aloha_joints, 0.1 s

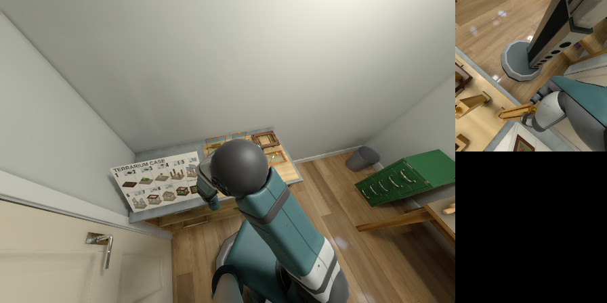R joints -77 42 122 16 -146, 186 391 961, 44 41 -80, -59 -54 -60, 7, tips 15 31 123, 16 61 125, 6 45 63. Torso joints 816. Base. Head 28 56. Camera 2 208 1755, 49 27 -83, 48 -88 0
[-1.335, 0.734, 2.127, 0.279, -2.551, 0.07, 0.015, 0.031, 0.123, 0.016, 0.061, 0.125, 0.006, 0.045, 0.063, 0.816, 0.000, 0.000, 0.000, 0.496, 0.977]

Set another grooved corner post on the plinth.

[-1.342, 0.658, 2.153, 0.329, -2.544, 0.00, 0.016, 0.040, 0.121, 0.017, 0.051, 0.121, 0.006, 0.045, 0.063, 0.816, 0.000, 0.000, 0.000, 0.494, 0.977]
